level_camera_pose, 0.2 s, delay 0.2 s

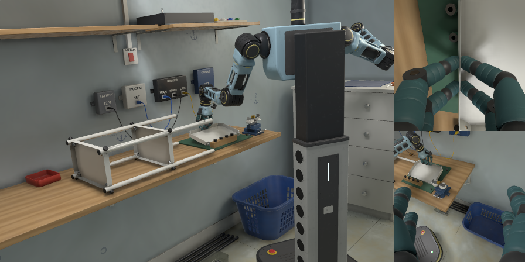R 703 106 2167, -86 46 23, 30 9 95, 112, tips 19 -66 131, 19 66 131, -19 66 131, -19 -66 131. L 3 478 2085, -13 98 13, 69 19 -70, 0, tips 19 6 129, 19 -5 130, -19 -5 130, -19 6 131. Base. Camera 1346, -2 23 97, 100 8 0
R676526792414546523530509595112t500500500i500500500m500500500r500500500 L501619771487598513569519430000t500500500i500500500m500500500r500500500 B500500500

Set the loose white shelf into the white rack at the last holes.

L506602766458580542556559443000t500472481i500539463m500539464r500458462
